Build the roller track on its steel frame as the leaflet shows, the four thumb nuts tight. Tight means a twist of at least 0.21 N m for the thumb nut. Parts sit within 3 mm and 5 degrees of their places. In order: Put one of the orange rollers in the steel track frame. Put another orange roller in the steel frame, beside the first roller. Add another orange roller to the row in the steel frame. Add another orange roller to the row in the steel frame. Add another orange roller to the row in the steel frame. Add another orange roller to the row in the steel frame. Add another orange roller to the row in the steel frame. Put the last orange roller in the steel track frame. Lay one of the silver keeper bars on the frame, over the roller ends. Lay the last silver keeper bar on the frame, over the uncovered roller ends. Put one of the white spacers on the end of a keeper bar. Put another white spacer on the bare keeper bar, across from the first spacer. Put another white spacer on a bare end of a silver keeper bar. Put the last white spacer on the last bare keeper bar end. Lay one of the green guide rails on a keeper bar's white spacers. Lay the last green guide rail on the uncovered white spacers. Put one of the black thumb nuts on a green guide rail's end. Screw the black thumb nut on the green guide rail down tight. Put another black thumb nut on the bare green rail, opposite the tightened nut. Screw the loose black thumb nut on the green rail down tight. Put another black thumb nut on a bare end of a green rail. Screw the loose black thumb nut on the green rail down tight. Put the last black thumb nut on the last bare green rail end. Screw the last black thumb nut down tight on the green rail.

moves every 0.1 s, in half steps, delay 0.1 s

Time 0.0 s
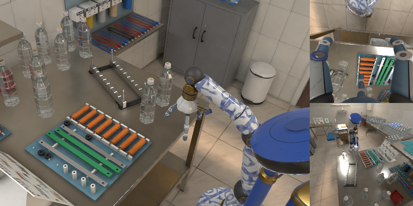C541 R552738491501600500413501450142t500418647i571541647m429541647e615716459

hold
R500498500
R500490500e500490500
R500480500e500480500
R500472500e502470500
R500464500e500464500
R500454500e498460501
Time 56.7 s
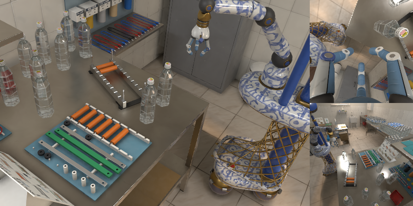C541 R573717602500600500419500559044t500470646i526515647m474515647e652670617

B502517500
B502522500
B502526501
B502530500
B502534500
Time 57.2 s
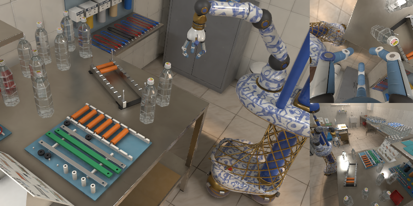C541 R566717594500600500419500559044t500470646i526515647m474515647e645670609

B502537500
B503540501
B503542501
B503545500
B503548500
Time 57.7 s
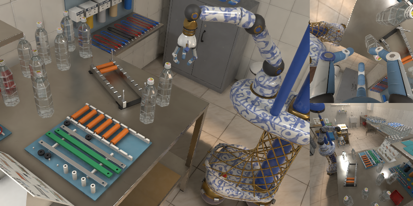C541 R553717578500600500419500559044t500470646i526515647m474515647e632670594

B503549501
B503550501
R501498502 B503551500
B503550500
B503550500
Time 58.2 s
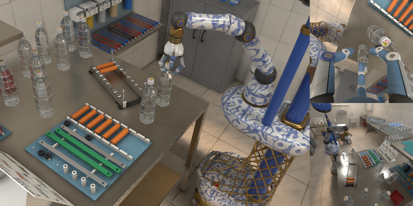C541 R537717557500600500419500559044t500470646i526515647m474515647e615670573

B503551500
B503549501
B503549501
B503546501
B503545500
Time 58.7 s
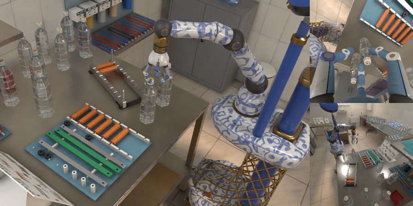C541 R520717536500600500419500558044t500470646i526515647m474515647e599670553

B502542500
B502538500
B502535500
B502531501
B502528501
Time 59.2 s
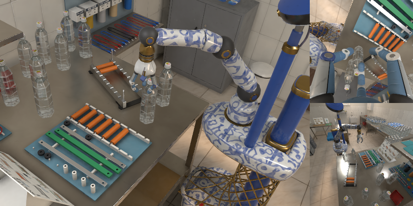C541 R505717518500600500419500558044t500470646i526515647m474515647e583670533

B502523500
B501519500
B501515500
B501510500
B500505500
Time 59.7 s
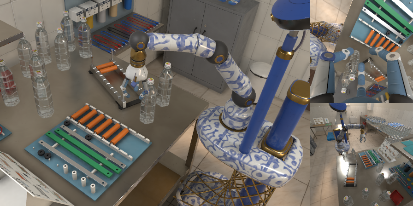C541 R499717510500600500419500558044t500470646i526515647m474515647e577670526

hold
hold
hold
hold
R495516505
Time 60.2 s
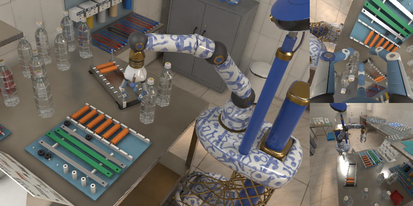C541 R498717509500600500419500558044t500470646i526515647m474515647e577670525

R485536511
R474564520
R467588525
R466602527
R466608527
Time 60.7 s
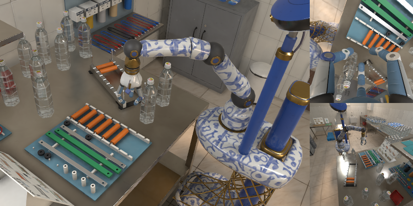C541 R493730513500600500419500558044t500470646i526515647m474515647e574672526

R467614523
R470616521
R475614518500498502500
R480614515
R484612513
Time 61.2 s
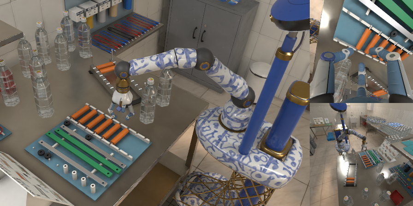C541 R485760519501600500418501558044t500470646i526515647m474515647e565680527

R487604509
R495578505
R498550501
R500524500
R500508500
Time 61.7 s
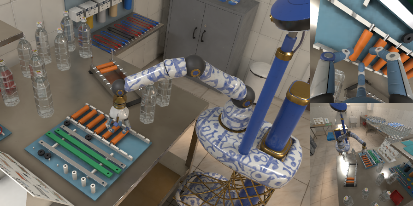C541 R483785521500600500418500558044t500470646i526515647m474515647e558689527

hold
hold
hold
R500510500t500497500i503501500m498501500
R500522498500500498500t500495500i504502500m496502500
R499528498
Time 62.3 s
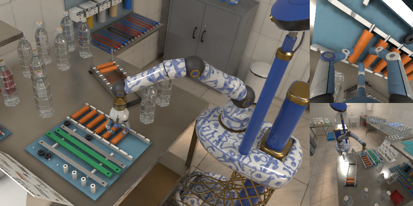C541 R483786521500600500418500557045t500469647i527515647m473516647e557690527

R498530500
R500528500
R502522500
R500514500
R500504500
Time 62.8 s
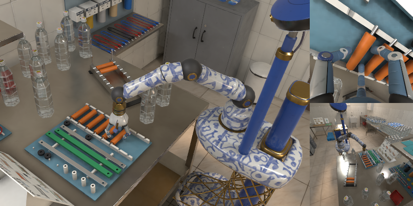C541 R483793521501600500418501557053t500465647i530517647m470517647e555693527

hold
hold
Rt500503500i497499500m502499500
Rt500508500i492496500m507496500
Rt500512500i489494500m510494500
Rt500512500i489494500m510494500
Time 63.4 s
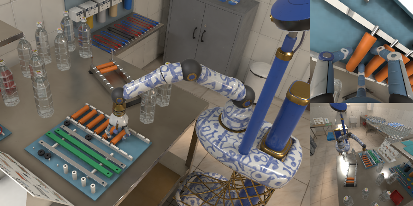C541 R483794521501600500418501557047t500468647i527516647m472516647e555694527

Rt500501499i498498499m502499499
Rt500509495i489492493m511493494
Rt500518490i480486486m521486487
Rt500523488i477484484m523484485
Rt500521490i481486487m518486488
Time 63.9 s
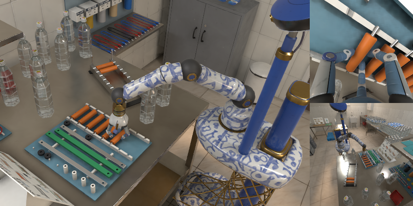C541 R483794521501600500418501557027t500474646i515512644m484512644e555694527

Rt500524489i486486490m514487490
Rm512487491
Ri489486492
hold
R500496500
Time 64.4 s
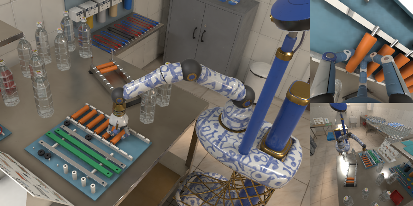C541 R483794521501600500418501557018t500474646i506511640m493511640e555694527

R500480500
R502458500
R502426500
R504400499
R507382498
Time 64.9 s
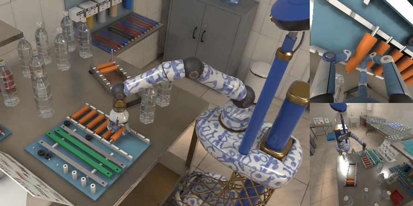C541 R483782521500600500418500557018t500474646i505511641m493511641e559687528

R507374496
R510370492
R515370489
R520374486
R525376484
